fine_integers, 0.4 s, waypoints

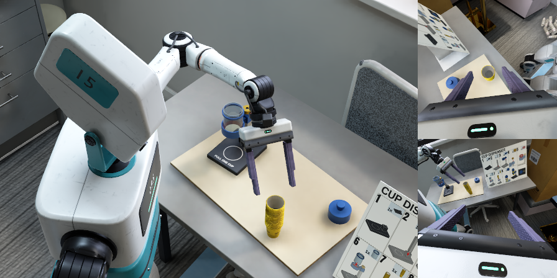R 254 -276 363, 49 61 -63, 57 -77 -31, 128. L 409 227 199, 23 -51 -83, -92 -40 0, 86. Base. Camera 427 -928 1590, -11 68 -73, 99 14 -2
25415,-27578,36255,-23654,-5968,-9322,12800,40883,22720,19916,22852,-14987,7027,8600,0,0,0

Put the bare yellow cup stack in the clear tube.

25418,-27570,36247,-23654,-5968,-9320,12800,41684,20877,15540,22839,-14975,7018,8600,-26,-1,4
